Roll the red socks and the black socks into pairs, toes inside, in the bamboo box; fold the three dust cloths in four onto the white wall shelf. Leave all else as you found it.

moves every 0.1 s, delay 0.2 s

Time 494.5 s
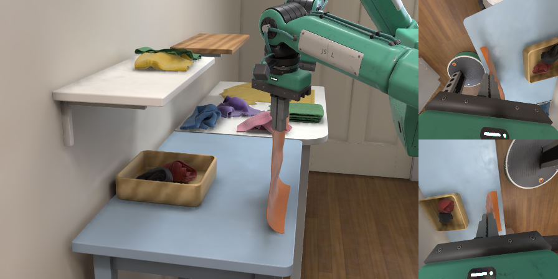C518 R549575558488599502597512480002e601479627 L537575497502598518426489567001e600541424

R478520506501500504500e479518502 L478521506501500504500e489502504
R477521507500500504500e479519502 L477521507501500504500
R477521506500501504500e476523505 L478521506501500504500
R478520505501501504500e474526509 L478519506501500505500
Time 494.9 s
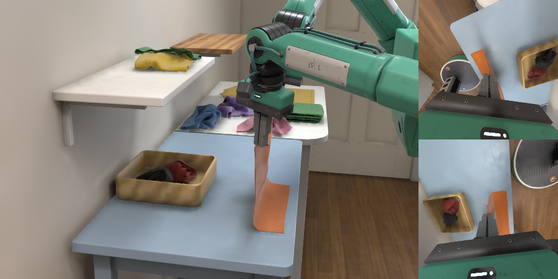C518 R540584560482598504596518480002e594485627 L527585499497598519427485567001e595542425

R479519506501500505500e479523505 L479518506501500505500
R480517505501500505500e483520502 L480517506501500504500
R482515505e484520503 L483514505501500504500
R483513505500500503500e485519502 L483513504
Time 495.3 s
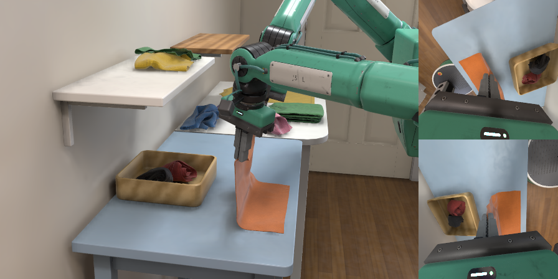C518 R530593562477597505595524480002e585495630 L517593502491597521428480566001e591541428

R484512505500500503500e486519504 L484513504500499503500
R485512504500500503500e486520505 L485511505500499503500e488502506
R485511504500500503500e487519503 L486510504501500503500e489507505
R487509504e489517502 L487509504
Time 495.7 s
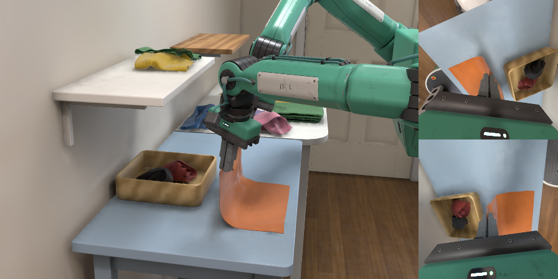C518 R523599563473596505594527480002e579502632 L510599503487597521428476566001e587540430

R493505503501500501500e493512501 L492505502501500502500
hold
R501498500500500501500
R502498500
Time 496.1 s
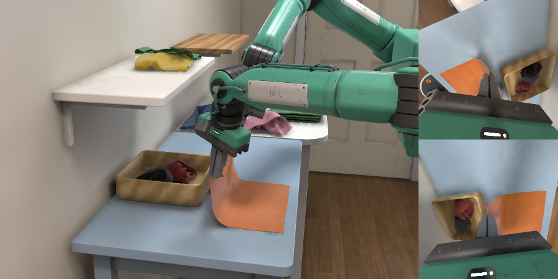C518 R519601564472596506594529480002e577506633 L506602504485596522429474566001e584542431

hold
hold
hold
hold
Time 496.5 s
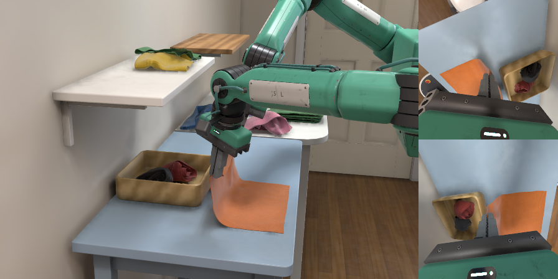C518 R519601564471596506593530480002e577506633 L506602504485596522429474566001e584542431

R507499499500500502500 L507499500501501502500
R513500498501500504500e501498498 L513499498503502504500
R517501497501500506500e500500500 L518500497504502505500
R517502497501500506500e501498497 L518501497504502504500
R516503498501500505500e503495493 L518503498504502504500
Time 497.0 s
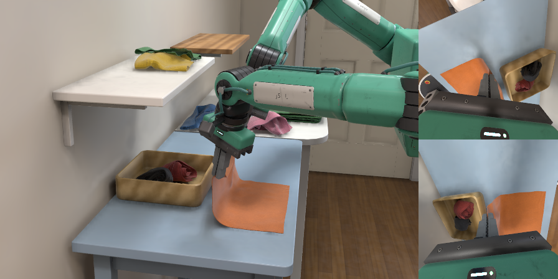C518 R522602563467594507592533481002e578505633 L509602503482595525431470566001e590545427

R517504497501500505500e502498494 L518503497505502504500
R519506497502500506500e499502495 L520505496505502505500
R520507497502500507500e499502492 L521507497505502505500
R521510496501500507500e498504491 L522511497505502505500
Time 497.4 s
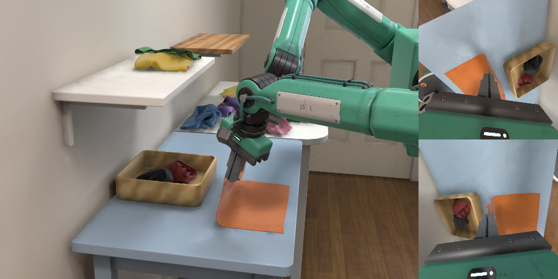C518 R530604562459591509589542481002e579503631 L518604501476592533436460566001e600551422

R521513497501500506500e495509492 L522513496505502505500
R520515497502500506500e492515493 L521514496505503506500
R519516497502500506500e490518493 L520514497505503506500
R519516497501501506500e489521493 L519515497505502505500
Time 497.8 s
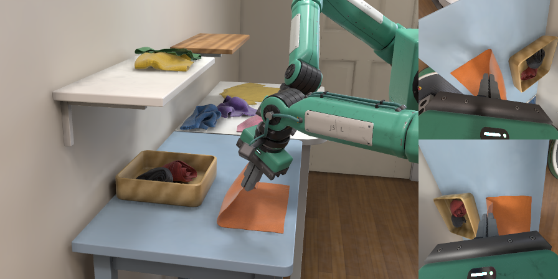C518 R538609560450586510584551483002e577506628 L526610500470587540442450565001e614560418

R517516497501501506500e488523493 L519516497505502504500
R516518497501500506500e488526493 L518517497504502504500
R515518498501500506500e488528493 L517517497504502505500
R513516498502500506500e489529494 L515516497504502505500e525504500
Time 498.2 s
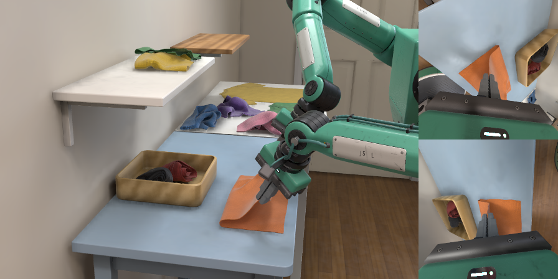C518 R544616558444582512580558483002e573515625 L533616498466582546447443563001e626567416

R512515498502500505500e490529494 L513514498504502505500e521500500
R509513499501500504500e492525495 L510512498503501503500
R507511500500500503500e494520497 L507510499503501502500
R505510500500500503500e495518497 L506508500502501502500
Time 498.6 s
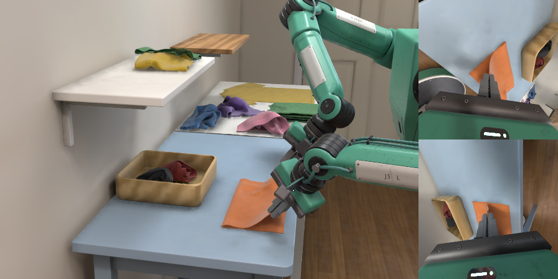C518 R549623557437577513575564484002e569526623 L539623497462577551453436561001e636568416

R505509500501500503500e495518497 L506507500502501502500e506497500
R504507500501500503500e496516498 L505505500502501503500e505494500
R503505501e497515499 L503505500e503494499
R502503501500500501500e498509500
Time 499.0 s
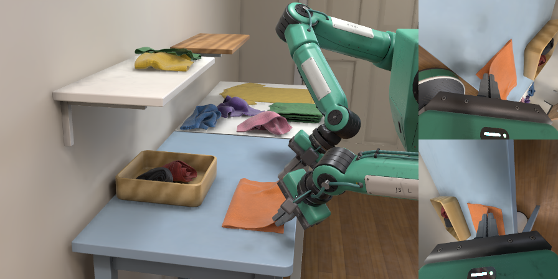C518 R551627556434574514572568485002e567533622 L541627496460574555456432559001e639568416

Re499504500
hold
hold
R504499500e499505500 L503499500
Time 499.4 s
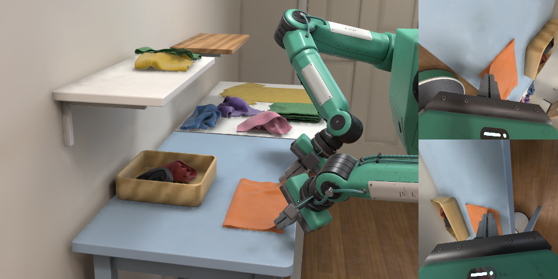C518 R551628557433573514572568485002e566535623 L541628496460573555457432559001e639567416

R506500499500500500507e498510501 L505499500500500501510
R506500500e498509501 L504499500500500501507
hold
L501499501
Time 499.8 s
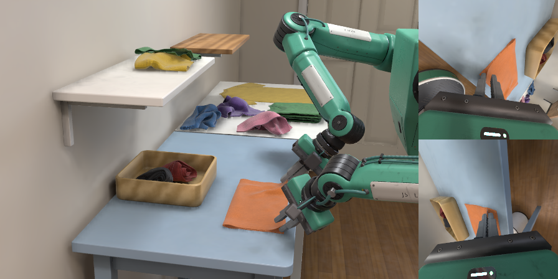C518 R553628556433573514572568485008e565538623 L542628496459573555457432559007e640568416

R500499501500500500507 L501499501500500500507
hold
R501499500
hold
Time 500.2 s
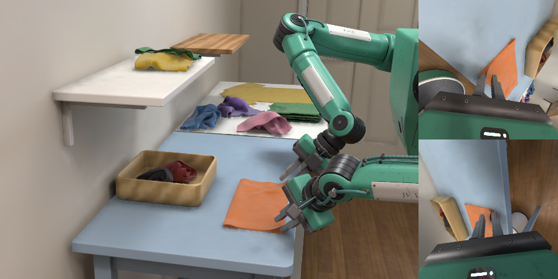C518 R553628556433573514572568485015e565538624 L542628496459573555457432559014e640567416

R502499500 L502499500
R506496499e498508503 L505495496
R510492498e497514505 L508490492500500500503
R512489499e498508504 L509488491
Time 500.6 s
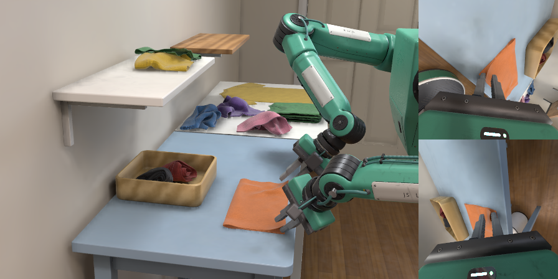C518 R554628556433573514572568485015e565539624 L543627495459573555457432559014e642568416

R512487499e500499500 L507488492
R512485499e501496498 L505489494
R511486499e502494496 L504490497
R506490500e502495496 L502493499
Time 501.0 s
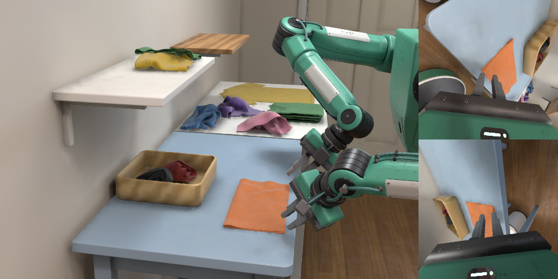C518 R559622555433573514572568485015e565540625 L546622491459573555457431559017e648570417

Re501498498 L501497500
R501499501
hold
hold
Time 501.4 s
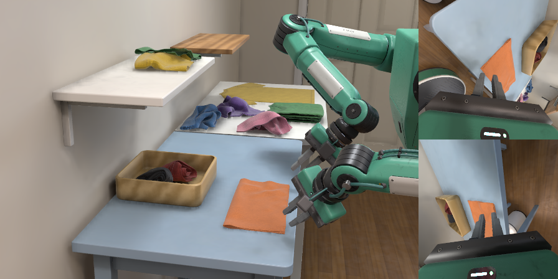C518 R560621555433573514572568485015e565538624 L546621491459573555457432559017e649570417

hold
R504490511500499497504 L500495501495506499503
R507481522499498494507 L498492501490511498507
R507477529498498492500 L496490503488513497500
R507478531499498492510 L495490504488513497504
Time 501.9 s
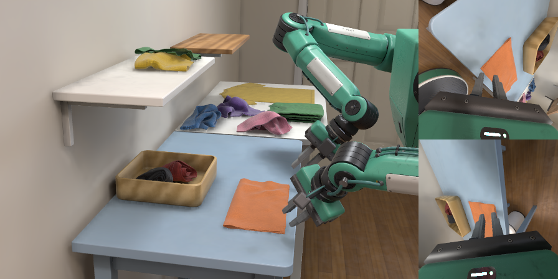C518 R562616560437577512576564486015e565536631 L545620491466578552462438569024e645569416

R507479531499497492500 L493491504488513498500
R506480532499497492511 L492491504488513498504
R504481534499498491500 L491492505488513498500
R503482537499498491503 L491493506488513497503
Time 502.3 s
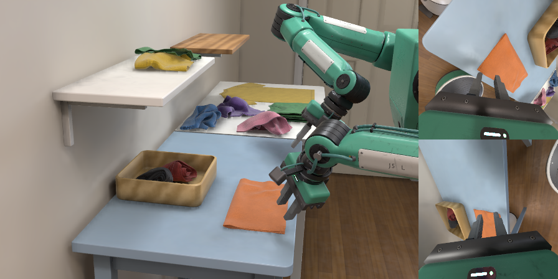C518 R564607574447584509583554488027e567531651 L542616493479588543475453585032e631564416

R503483538499497491500 L491495506488513497500
R502483540499497490500 L491497505488513498506
R501483541499498490500 L491498505489512498500
R501483543499498491505e528497554 L492500506490511498504
